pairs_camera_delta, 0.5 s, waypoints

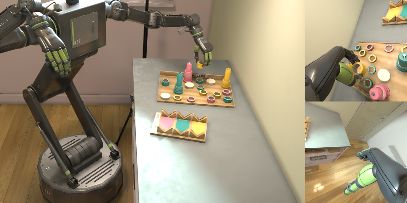R -343 -133 1358, -5 83 56, 75 40 -52, 96, tips 15 -12 123, 21 106 124, 4 106 125, -13 107 122, -28 104 102. L 256 -207 1986, -5 83 56, -68 -44 59, 35, tips 15 -21 124, 24 -71 125, 6 -72 125, -10 -42 57, -22 -41 52. Base. Camera 1081, 5 -83 -56

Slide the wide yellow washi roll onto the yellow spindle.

R: position x=+0 y=+0 z=+0 | L: position x=+123 y=-12 z=+0 rotation rx=-0.2 ry=-3.7 rz=-2.8 grip=-15 thumb thumb_x=+1 thumb_y=-12 thumb_z=-2 index index_x=-1 index_y=+6 index_z=-1 middle middle_x=+0 middle_y=+7 middle_z=-2 ring ring_x=-1 ring_y=-1 ring_z=-1 little little_x=+0 little_y=+0 little_z=+0
